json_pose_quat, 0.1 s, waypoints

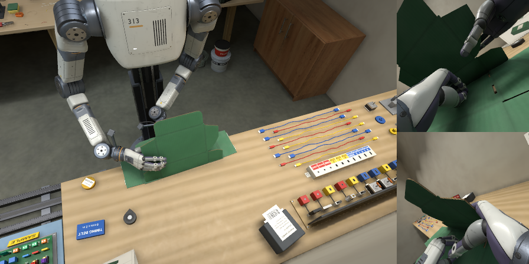R 345 -59 107, -12 96 -26, 94 19 28, 96, tips 15 -12 123, 21 104 125, 4 106 125, -12 107 122, -29 104 103. L 327 11 12, 69 8 -72, -71 -9 -69, 0, tips 15 -49 121, 21 -57 127, 4 -54 126, -13 -55 122, -28 -56 109. Base. Camera 874 -139 1002, -52 26 -81, 35 93 7
{"right": {"position": [0.345, -0.059, 0.107], "rotation": [0.392, -0.436, -0.664, -0.464], "gripper": 0.096, "thumb": [0.015, -0.012, 0.123], "index": [0.021, 0.104, 0.125], "middle": [0.004, 0.106, 0.125], "ring": [-0.012, 0.107, 0.122], "little": [-0.029, 0.104, 0.103]}, "left": {"position": [0.327, 0.011, 0.012], "rotation": [0.279, -0.697, 0.612, -0.248], "gripper": 0.000, "thumb": [0.015, -0.049, 0.121], "index": [0.021, -0.057, 0.127], "middle": [0.004, -0.054, 0.126], "ring": [-0.013, -0.055, 0.122], "little": [-0.028, -0.056, 0.109]}, "base": [0.000, 0.000, 0.000]}

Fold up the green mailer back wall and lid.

{"right": {"position": [0.398, -0.070, 0.102], "rotation": [0.392, -0.437, -0.663, -0.464], "index": [0.022, 0.106, 0.124], "middle": [0.004, 0.105, 0.125], "ring": [-0.013, 0.107, 0.122]}, "left": {"position": [0.328, 0.013, 0.006], "rotation": [0.276, -0.697, 0.616, -0.242], "thumb": [0.017, -0.066, 0.114], "index": [0.020, -0.037, 0.120], "middle": [0.005, -0.043, 0.122], "ring": [-0.013, -0.051, 0.122], "little": [-0.028, -0.053, 0.109]}}
